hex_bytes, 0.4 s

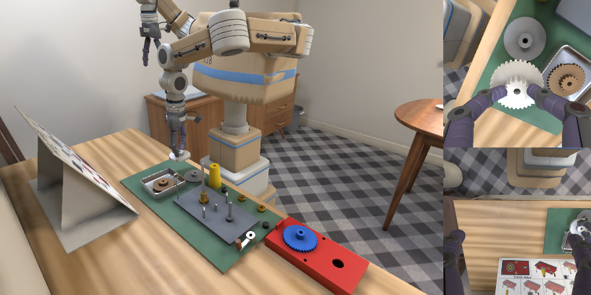R -253 184 1022, 0 100 0, 68 0 -73, 126, tips 0 -74 146, 0 74 147. L -146 424 785, 0 100 0, -23 0 -97, 23, tips 0 20 146, 0 -20 146. Base. Camera 522, 0 47 88, 100 0 0

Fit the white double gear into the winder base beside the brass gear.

7FF80A7FF800800800000800800800800800800A9BAA85AD800800800F01800800800800800800800800800
